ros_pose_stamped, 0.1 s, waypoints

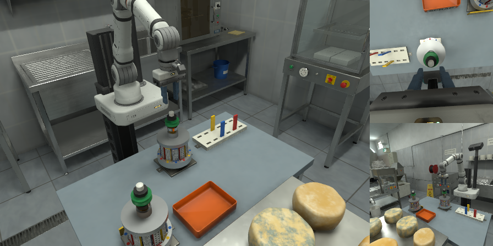R 553 -64 324, -2 0 -100, -4 -100 0, 38. Base. Camera 1273 -574 777, -66 52 -54, 64 77 -4
pose: {position: {x: 0.5534, y: -0.0641, z: 0.3236}, orientation: {x: -1.000, y: 0.021, z: 0.008, w: 0.001}}
gripper: {position: 0.0384}
base: {forward: 0.0000, left: 0.0000, turn_left: 0.000}

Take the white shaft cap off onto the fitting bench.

pose: {position: {x: 0.5526, y: -0.0637, z: 0.3193}, orientation: {x: -1.000, y: 0.021, z: 0.006, w: 0.001}}
base: {forward: -0.0004, left: 0.0000, turn_left: 0.001}
